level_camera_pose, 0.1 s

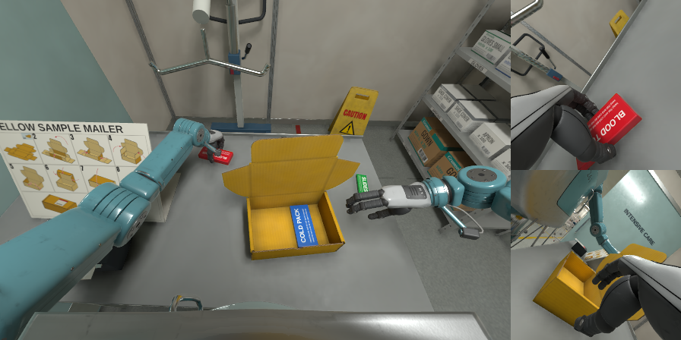R 274 470 230, -47 88 7, -88 -47 4, 63, tips 15 8 124, 21 85 125, 5 86 125. L -153 575 529, -8 100 2, -31 0 -95, 53, tips 15 -12 125, 21 -80 125, 4 -80 125. Base. Head 0 52. Camera 1452, 0 79 61, 100 0 0
R568618307453588507412453504063t500500500i500500500m500500500 L462644382492600502469500405053t500500500i500500500m500500500 B500500500 E500500

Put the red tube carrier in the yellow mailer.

L462644382492600502469500405036t501486498i499510499m500506499
